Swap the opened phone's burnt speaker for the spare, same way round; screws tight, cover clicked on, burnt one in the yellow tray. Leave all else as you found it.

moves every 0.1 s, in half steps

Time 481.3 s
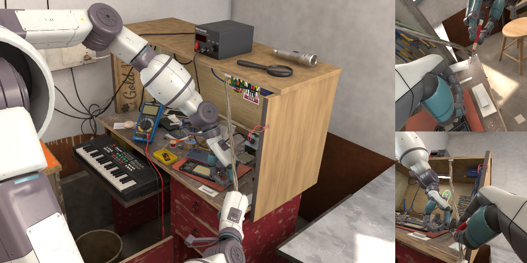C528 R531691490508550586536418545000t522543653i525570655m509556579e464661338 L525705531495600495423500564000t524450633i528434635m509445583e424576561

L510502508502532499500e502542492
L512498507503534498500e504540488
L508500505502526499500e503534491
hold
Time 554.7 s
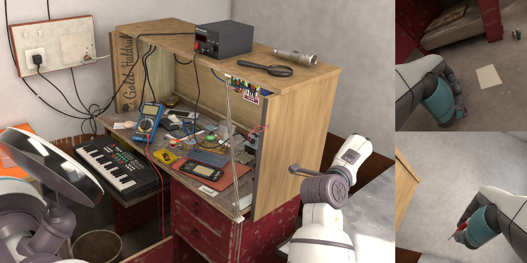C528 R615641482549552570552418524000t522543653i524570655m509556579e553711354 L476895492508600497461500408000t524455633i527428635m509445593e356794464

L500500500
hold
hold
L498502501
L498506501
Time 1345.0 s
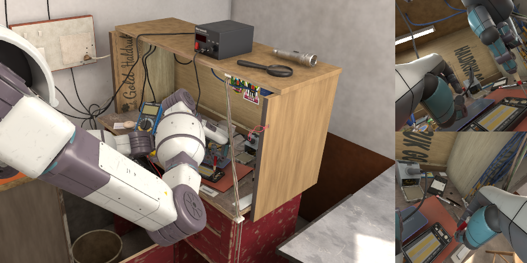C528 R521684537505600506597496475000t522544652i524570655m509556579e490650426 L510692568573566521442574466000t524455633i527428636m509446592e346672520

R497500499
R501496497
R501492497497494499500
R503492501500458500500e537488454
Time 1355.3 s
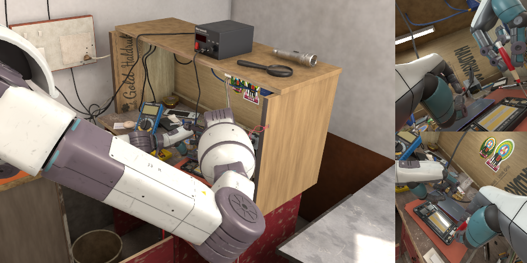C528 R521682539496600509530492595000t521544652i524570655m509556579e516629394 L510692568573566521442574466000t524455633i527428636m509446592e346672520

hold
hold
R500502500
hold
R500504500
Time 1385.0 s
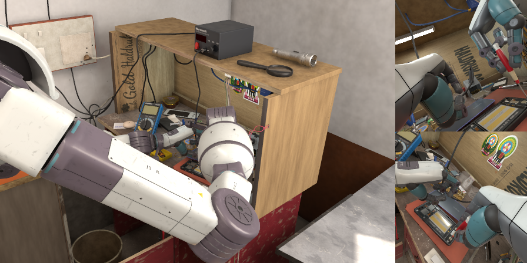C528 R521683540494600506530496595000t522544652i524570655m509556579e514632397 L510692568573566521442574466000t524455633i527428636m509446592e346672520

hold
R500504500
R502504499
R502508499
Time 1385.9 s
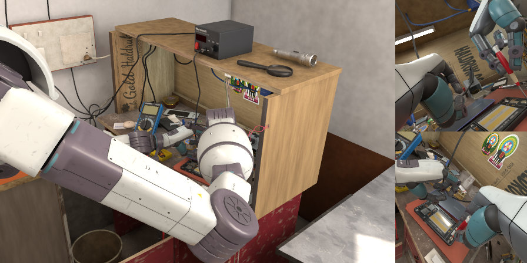C528 R521684540494600506530496595000t522544652i524570655m509556579e513632397 L510692568573566521442574466000t524455633i527428636m509446592e346672520

R502494499
R502494499t501513496i502485495
R502496499
R502500499
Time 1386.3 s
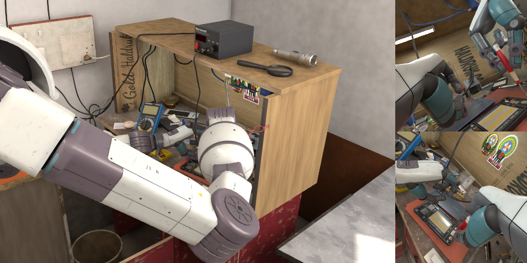C528 R521683539494600506530496595000t522544652i524570655m509556579e514632397 L510692568573566521442574466000t524455633i527428636m509446592e346672520

R502504499
R500506500
R500508500
hold
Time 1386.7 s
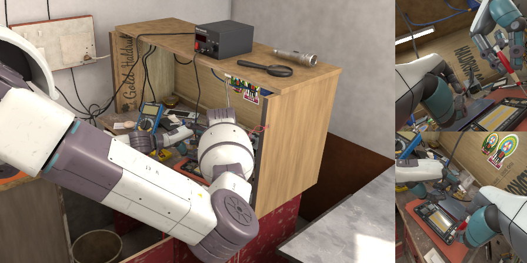C528 R522684539494600506530496595000t522544652i524570655m509556579e514632397 L510692568573566521442574466000t524455633i527428636m509446592e346672520

R499504498
hold
hold
R502504499500524500500
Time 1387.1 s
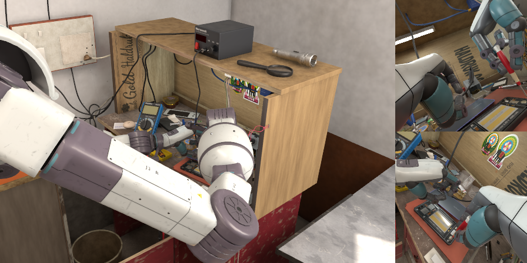C528 R521684539494600506531496595000t522544652i524570655m509556579e514632397 L510692568573566521442574466000t524455633i527428636m509446592e346672520

R501506497500552500500
R496506498500576500500e459550517
R498504497499590498500
R498504497498598497500
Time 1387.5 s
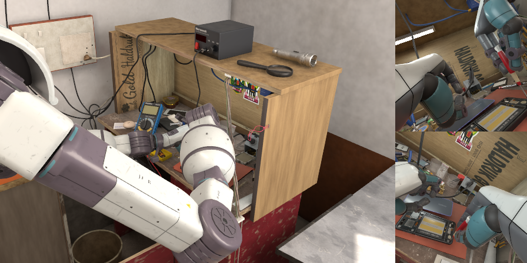C528 R522684539497600509575497566000t521544652i524570655m509556579e506641400 L510692568573566521442574466000t524455633i527428636m509446592e346672520

R498504497498600497500e436552575
R496504498498600497500
R496504498498598497500e436532599
R496504498496596498500
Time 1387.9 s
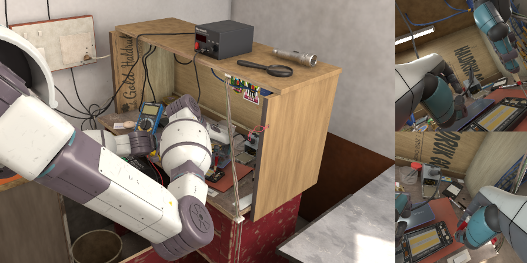C528 R522684538502600510600497503000t521544652i524570655m509556579e494650415 L510692568573566521442574466000t524455633i527428636m509446592e346672520

R496504498496586498500
R494504499496556498500
R497504499
hold
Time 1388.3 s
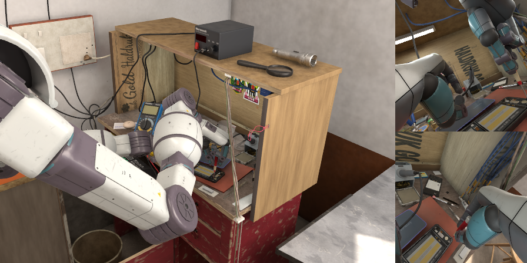C528 R521684538506600507596497471000t521544652i524570655m509556579e485653429 L510692569573566521442574466000t524455633i527428636m509446592e346672520

hold
R499504498497500499500
hold
R500498500e508494502
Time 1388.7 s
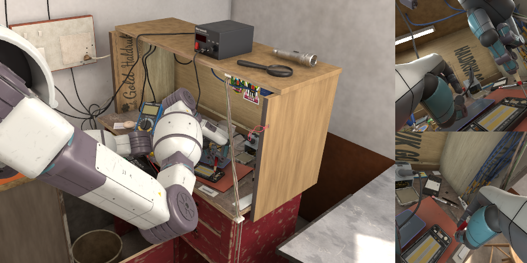C528 R521684537506600506595496471000t521544652i524570655m509556579e485652429 L510692568573566521442574466000t524455633i527428636m509446592e346672520

R501490502500496500500
R507486510500472500500
R512486518500444500500
R514488522500428500500e553478442
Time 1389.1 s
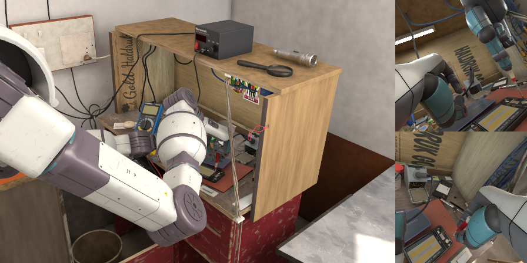C528 R523682540505600507600496495000t521544652i524570655m509556579e490650425 L510692569573566521442574466000t524455633i527428636m509446592e346672520

R512490523503424501500t504513496e555474438
R514492525503424501500e552472440
R514494525503424501500e548470445
R514498525504424502500e547468451
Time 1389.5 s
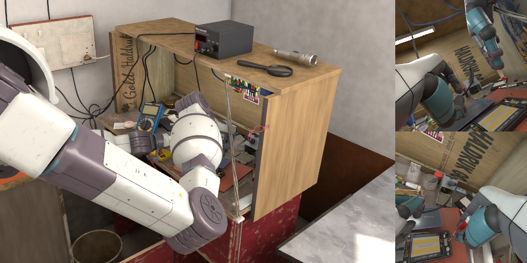C528 R525680545501600508588495546000t522544653i524570655m509556579e500644415 L510692568573566521442574466000t524455633i527428636m509446592e346672520

R511500524504424502500e545464456
R512504523504424502500
R512506523504424502500
R514506525502424503500
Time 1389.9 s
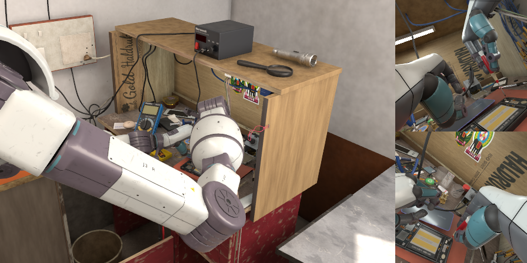C528 R528681550497600507553495585000t522544653i524570655m509556579e509636409 L510692568573566521442574466000t524455633i527428636m509446592e346672520

R511506524502428503500
R510502515504454502500
R505502504504482502500
R500500500
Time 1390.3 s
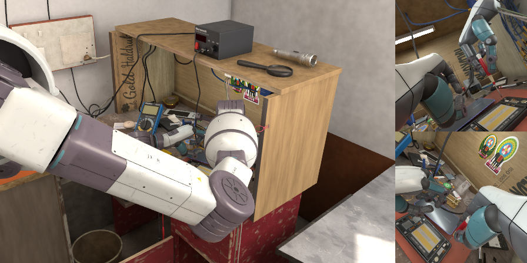C528 R529682553494600507528495596000t522544653i524570655m509556579e513630410 L510692568572566521442574466000t524455633i527428636m509446592e346672520

Rt502513496i503485494
R500500500501500502500
R500502500
R501502494503500501500
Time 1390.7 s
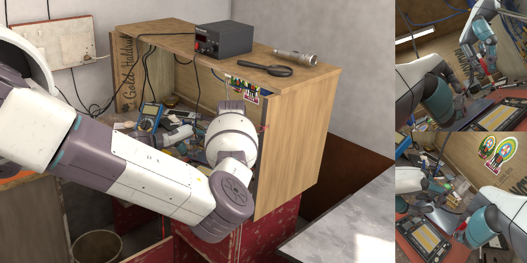C528 R529682553494599508528494596000t522544653i525570655m509556579e513631410 L510692568573566521442574466000t524455633i527428636m509446592e346672520

R503502486508500497500
R502504482508500497500
hold
R501500497
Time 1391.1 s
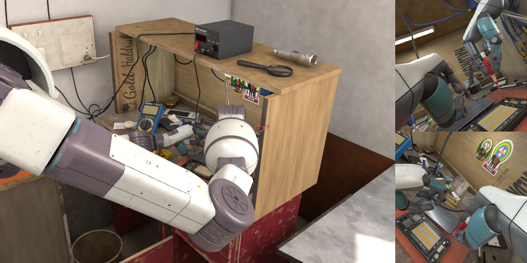C528 R529682550495599512528490595000t522544653i525570655m509556579e513632405 L510692568573566521442574466000t524455633i527428636m509446592e346672520

hold
hold
R502502499
R505502497
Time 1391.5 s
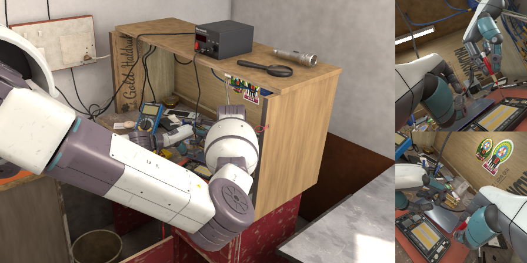C528 R530682550495599512528490595000t522544653i525570655m509556579e513632406 L510692568573566521442574466000t524455633i527428636m509446592e346672520

R503504498
hold
R500504500
R500504500
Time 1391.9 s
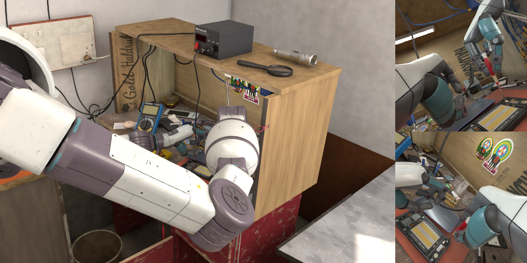C528 R530683550495599512528490595000t522544653i525570655m509556579e513632405 L510692568573566521442574466000t524455633i527428636m509446592e346672520

R500504500
R500504500
hold
R500504500
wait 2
R499504498500524500500
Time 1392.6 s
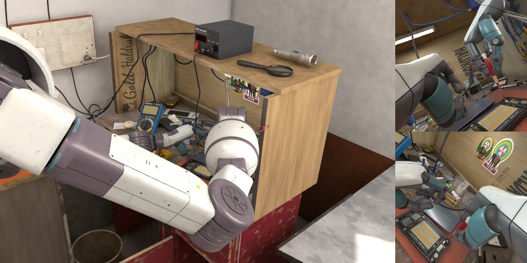C528 R530683550495599512528490595000t522544653i525570655m509556579e512632405 L510692568573566521442574466000t524455633i527428636m509446592e346672520

R496504498500552500500
R492506498500576500500e457554514
R492504498499590498500
R493504500499598498500
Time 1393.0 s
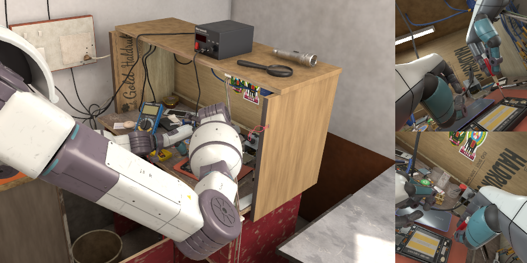C528 R529683549499599513568491573000t522544653i525570655m509556579e505641408 L510692568573566521442574466000t524455633i527428636m509446592e346672520

R493504500498600497500e427550578
R494504502498600497500
R494504502497600495500e429520611
R492504503495596496500
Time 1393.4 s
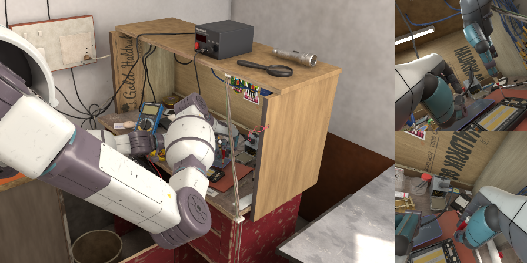C528 R529684549506599512597492521000t522544653i525570655m509556579e491650425 L510692568573566521442574466000t524455633i527428636m509446592e346672520

R495502503495586496500
R495502503496556498500
hold
hold
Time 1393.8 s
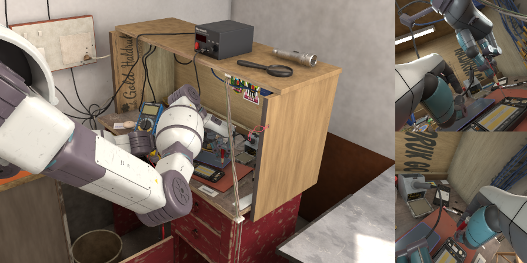C528 R528684549511599506596491472000t522544653i525570655m509556579e482649440 L510692569573566521442574466000t524455633i527428636m509446592e346672520

hold
hold
R499498503
R501492502500494500500
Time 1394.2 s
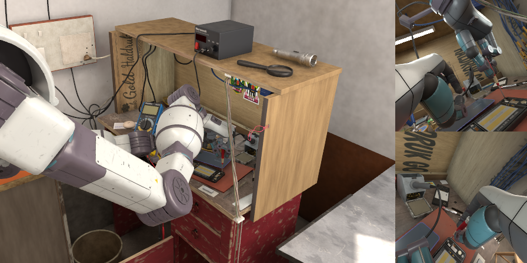C528 R528684549511599505596491472000t522544653i525570655m509556579e482649440 L510692568573566521442574466000t524455633i527428636m509446592e346672520

R504492499500458500500e537500447
R507494496498418501500e566498400
R508500495499394503500e580492377
R506498498501388504500e579478379
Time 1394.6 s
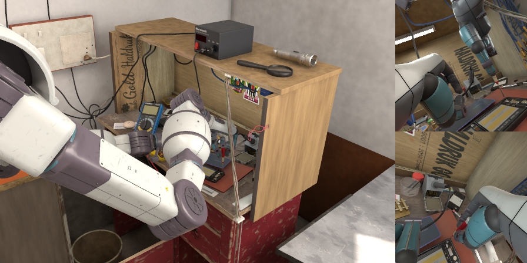C528 R529683549509599507599490509000t522544653i525570655m509556579e492648425 L510692569573566521442574466000t524455633i527428636m509446592e346672520

R506500501501386504500
R505496504502388506500
R505500504502400506500e566442440
R508500505503412505500
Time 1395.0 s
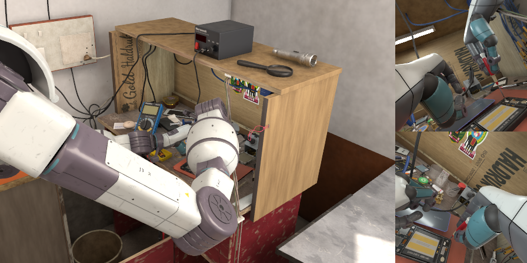C528 R529682550500600509564493576000t522544653i525570655m509556579e507639409 L510692568573566521442574466000t524455633i527428636m509446592e346672520

R507500503503428505500
R504500502503458505500
R501498502502484503500
hold
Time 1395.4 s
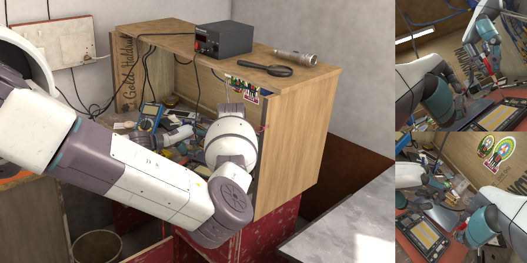C528 R530683551496600509528493596000t522544653i525570655m509556579e512632408 L510692568573566521442574466000t524455633i527428636m509446592e346672520

hold
R498500497501500502500
R497500495
R498500497
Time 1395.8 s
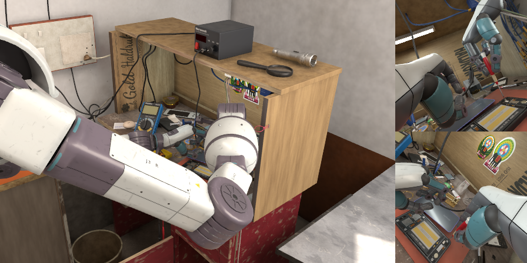C528 R530682550495599509528493596000t522544653i525570655m509556579e512632407 L510692568573566521442574466000t524455633i527428636m509446592e346672520

hold
R500504500
hold
R500506500
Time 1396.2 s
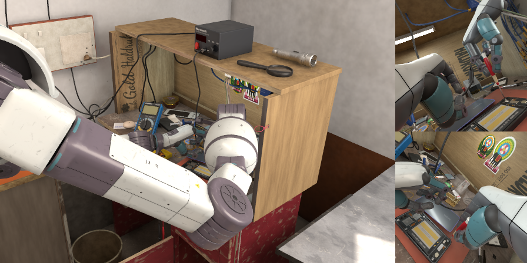C528 R529683550495599509528493596000t522544653i525570655m509556579e512633407 L510692568573566521442574466000t524455633i527428636m509446592e346672520

R500504500
R500504500
hold
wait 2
R499502498500524500500
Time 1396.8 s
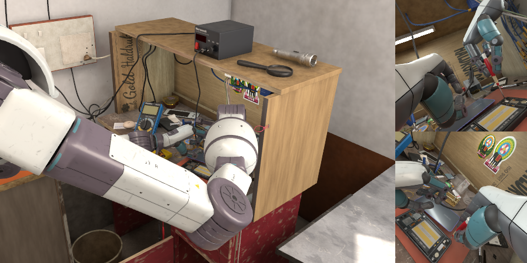C528 R530683550495599509528493596000t522544653i525570655m509556579e512633407 L510692568573566521442574466000t524455633i527428636m509446592e346672520

R496504498500552500500
R492504498498576501500
R494502499499590498500
R496502501498598497500t504513496e439550556
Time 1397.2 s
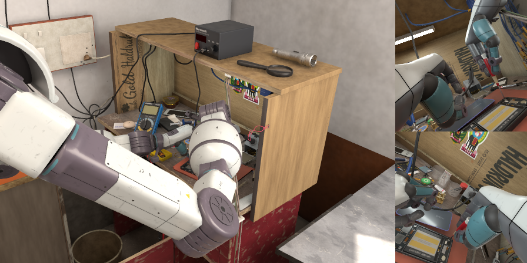C528 R529683550497599510562494578000t522544653i525569655m509556579e504642410 L510692568573566521442574466000t524455633i527428636m509446592e346672520

R496502501498600497500
R496502501498600497500
R494502499498598497500e433520603
R494498502496596498500
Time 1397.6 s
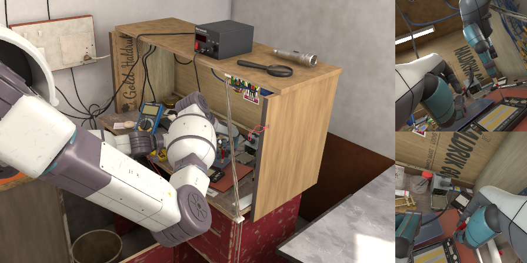C528 R529684549503599510598495521000t523543653i525569655m509556579e491649426 L510692568572566521442574466000t524455633i527428636m509446592e346672520

R497498502495586496500
R495498503495556496500
R498494501
R501492497
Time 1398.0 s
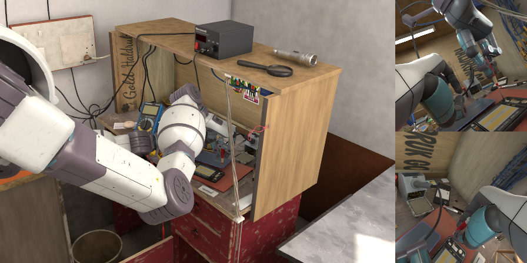C528 R528684550508600506596494472000t523543653i525569655m509556579e483648441 L510692569573566521442574466000t524455633i527428636m509446592e346672520

R502490496499494498500
R502494499500456500500e537500450
R503498501498416501500
R505500497498394501500e576492379
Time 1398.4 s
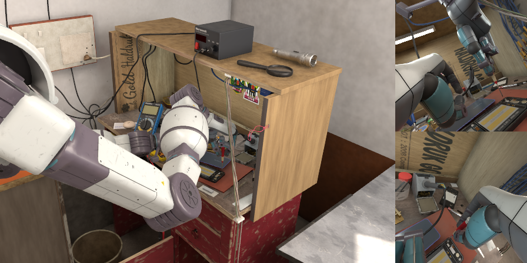C528 R528682550507600506600493500000t523543653i525569655m509556579e489648432 L510692569573566521442574466000t524455633i527428636m509446592e346672520

R505498497501388502500t501513496
R506498498502388503500e578464392
R504500502503388505500
R505500504503398505500
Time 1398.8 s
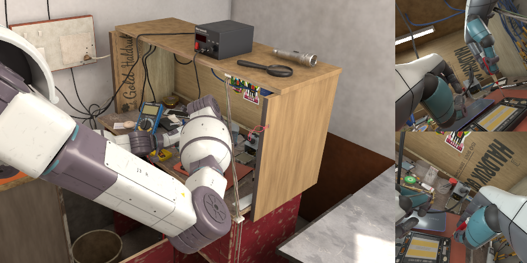C528 R529682550501600507571494570000t522543653i525569655m509556579e504641412 L510692568573566521442574466000t524455633i527428636m509446592e346672520

R507500503503410505500
R506498501503428505500
R506496501503458505500
hold
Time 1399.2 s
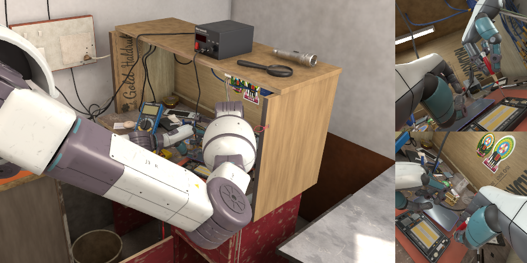C528 R530682550496600507529494596000t522543653i525569655m509556579e512633408 L510692568573566521442574466000t524455633i527428636m509446592e346672520

R498500501502498503500
hold
hold
R500502500501500502500
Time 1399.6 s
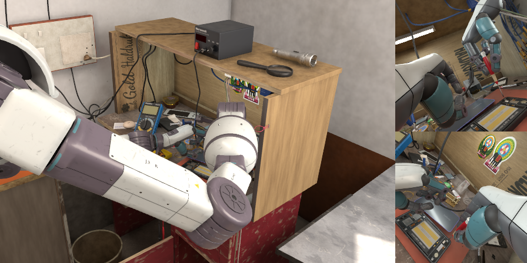C528 R529682550495600508528494596000t522543653i525569655m509556579e512633408 L510692568573566521442574466000t524455633i527428636m509446592e346672520

R500506500
R500506500
R500504500e503496501
R500504500e504496499
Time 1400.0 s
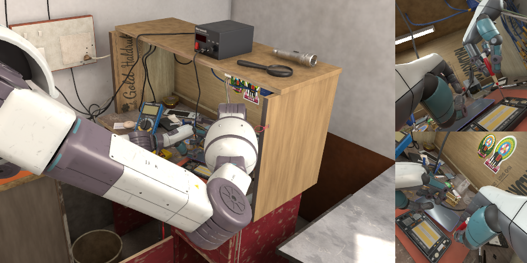C528 R529683550494599508528494596000t522543653i525569655m509556579e512633407 L510692568573566521442574466000t524455633i527428636m509446592e346672520

R500504500
hold
R500502500
hold
hold
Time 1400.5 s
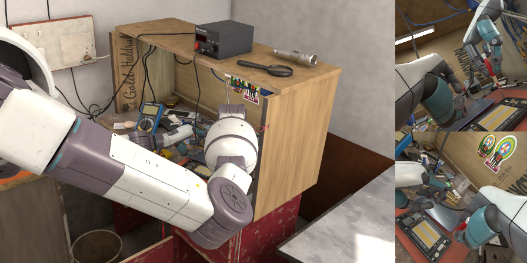C528 R530683550494599509528493596000t522543653i525569655m509556579e512633407 L510692568573566521442574466000t524455633i527428636m509446592e346672520

R499504498500524500500
R496504498500552500500
R493504497500576500500
R494504499499590498500
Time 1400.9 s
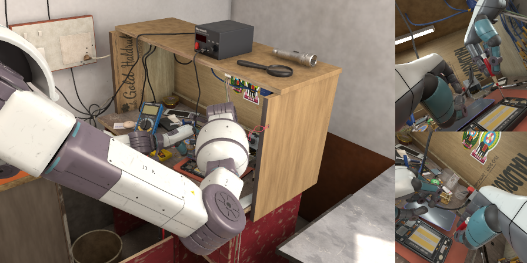C528 R529683550496599510555494583000t522543653i525569655m509556579e507638408 L510692568573566521442574466000t524455633i527428636m509446592e346672520

R494504499499598498500
R493504500498600497500e434542574
R496502501498600497500
R496502501496598498500
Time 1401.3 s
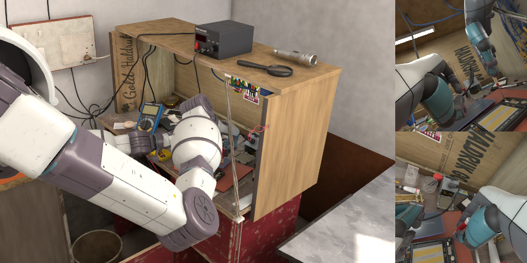C528 R529684549502599511595495529000t522543653i525569655m509556579e495648421 L510692568573566521442575466000t524455633i527428636m509446592e346672520

R494502502496596498500e433506610
R494502502495588496500
R497502502495556496500
hold
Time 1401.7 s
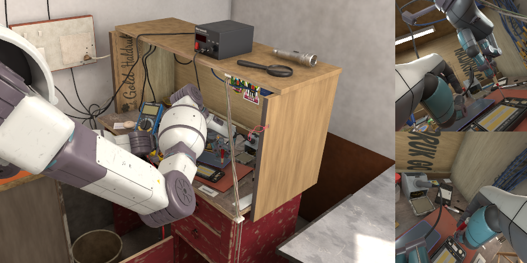C528 R528684550507599507596495474000t522543653i525569655m509556579e483648439 L510692569573566521442574466000t524455633i527428636m509446592e346672520

hold
hold
hold
R498496501
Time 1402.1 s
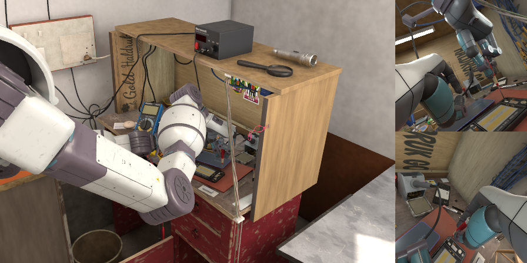C528 R528684549508600506596494472000t522543653i525569655m509556579e483648440 L510692568573566521442574466000t524455633i527428636m509446592e346672520

R500492500500494500500
R503490501500458500500
R504494499500418500500e562500405
R507498496500394500500
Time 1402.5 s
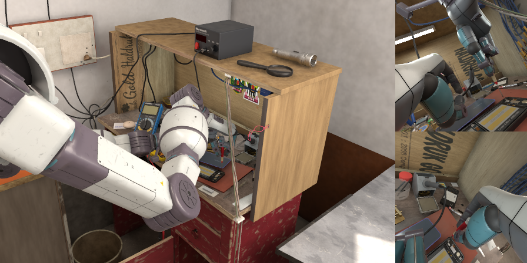C528 R528683550506600507600494500000t522543653i525569655m509556579e489648432 L510692569573566521442574466000t524455633i527428636m509446592e346672520

R508498497501388502500
R506498501502386503500e576464396
R504500502503388505500
R507498503503398505500
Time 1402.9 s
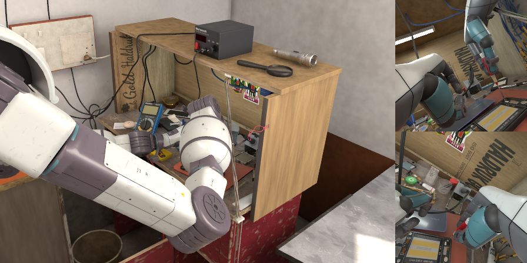C528 R529682550500600508571495571000t522543653i525569655m509556579e504641412 L510692568573566521442574466000t524455633i527428636m509446592e346672520

R507500503503410505500
R507498503503428505500
R504498502503460505500
hold
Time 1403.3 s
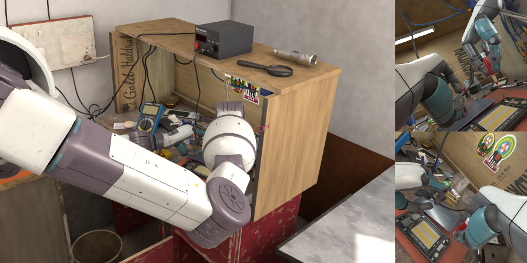C528 R530682550496600507530495595000t522543653i525569655m509556579e511633409 L510692568573566521442574466000t524455633i527428636m509446592e346672520

R500500500502498503500
Re505494497
hold
hold
